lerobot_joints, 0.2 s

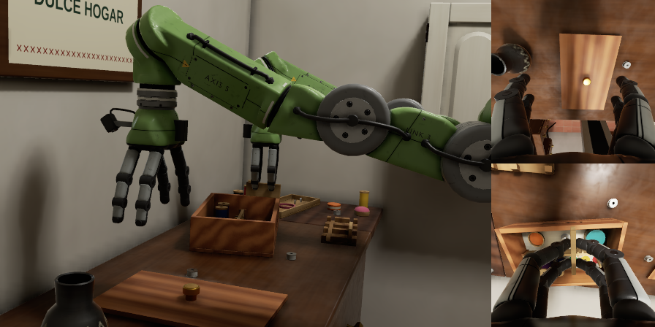R joints 2 18 76 19 118 150 15, 595 -213 140, 0 0 -100, -19 98 0, 3, tips 18 -9 146, 18 10 146, -18 10 146, -18 -9 146. L joints 5 36 57 23 113 156 -162, 637 245 170, 0 0 -100, 0 -100 0, 126, tips 18 74 147, 18 -74 147, -18 -74 147, -18 74 147. Torso joints 833. Base. Camera 249 1006 359, 30 -94 -14, -95 -31 5
{"right_j1.pos": 1.8, "right_j2.pos": 18.1, "right_j3.pos": 76.4, "right_j4.pos": 19.3, "right_j5.pos": 118.1, "right_j6.pos": 150.1, "right_j7.pos": 15.2, "right_grip.pos": 2, "right_thumb_x.pos": 18.3, "right_thumb_y.pos": -8.7, "right_thumb_z.pos": 146.3, "right_index_x.pos": 18.4, "right_index_y.pos": 10.0, "right_index_z.pos": 146.2, "right_middle_x.pos": -18.4, "right_middle_y.pos": 9.7, "right_middle_z.pos": 146.1, "right_ring_x.pos": -18.4, "right_ring_y.pos": -9.1, "right_ring_z.pos": 145.8, "left_j1.pos": 4.9, "left_j2.pos": 36.0, "left_j3.pos": 57.1, "left_j4.pos": 22.8, "left_j5.pos": 113.2, "left_j6.pos": 155.8, "left_j7.pos": -161.7, "left_grip.pos": 100, "left_thumb_x.pos": 18.4, "left_thumb_y.pos": 74.0, "left_thumb_z.pos": 146.6, "left_index_x.pos": 18.4, "left_index_y.pos": -74.1, "left_index_z.pos": 146.5, "left_middle_x.pos": -18.4, "left_middle_y.pos": -74.1, "left_middle_z.pos": 146.5, "left_ring_x.pos": -18.4, "left_ring_y.pos": 74.1, "left_ring_z.pos": 146.5, "t1.pos": 832.8, "forward.pos": 0.0, "left.pos": 0.0, "turn_left.pos": 0.0}

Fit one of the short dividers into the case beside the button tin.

{"right_j1.pos": 0.0, "right_j2.pos": 19.9, "right_j3.pos": 72.6, "right_j4.pos": 17.8, "right_j5.pos": 124.1, "right_j6.pos": 142.6, "right_j7.pos": 21.5, "right_grip.pos": 0, "right_thumb_x.pos": 18.3, "right_thumb_y.pos": 2.1, "right_thumb_z.pos": 141.2, "right_index_x.pos": 18.4, "right_index_y.pos": -6.6, "right_index_z.pos": 138.1, "right_middle_x.pos": -18.4, "right_middle_y.pos": -6.2, "right_middle_z.pos": 139.1, "right_ring_x.pos": -18.4, "right_ring_y.pos": 6.1, "right_ring_z.pos": 138.3, "left_j1.pos": 4.9, "left_j2.pos": 35.8, "left_j3.pos": 55.6, "left_j4.pos": 24.7, "left_j5.pos": 112.9, "left_j6.pos": 156.2, "left_j7.pos": -162.1, "left_grip.pos": 100, "left_thumb_x.pos": 18.4, "left_thumb_y.pos": 74.0, "left_thumb_z.pos": 146.6, "left_index_x.pos": 18.4, "left_index_y.pos": -74.1, "left_index_z.pos": 146.5, "left_middle_x.pos": -18.4, "left_middle_y.pos": -74.1, "left_middle_z.pos": 146.5, "left_ring_x.pos": -18.4, "left_ring_y.pos": 74.1, "left_ring_z.pos": 146.5, "t1.pos": 837.6, "forward.pos": 0.1, "left.pos": 0.2, "turn_left.pos": 0.0}
